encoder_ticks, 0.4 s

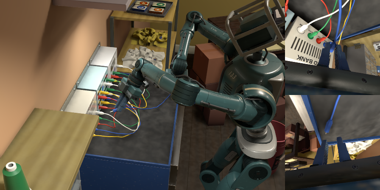R joints 110 34 -119 124 85 -101 165, 374 -234 56, 12 -57 -81, 98 19 1, 22. L joints 117 24 -116 89 -99 83 -80, 585 179 158, 45 35 -82, -62 79 0, 13. Torso joints 442. Base. Camera 319 1377 1082, 11 -81 -57, -99 -15 3
3303,2435,698,3460,3013,894,3926,22,3382,2324,731,3057,916,2987,1142,13,442,0,0,2048

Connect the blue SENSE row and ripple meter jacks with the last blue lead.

3284,2393,718,3408,3056,883,3976,22,3366,2309,731,2976,912,2951,1058,0,442,0,0,2048
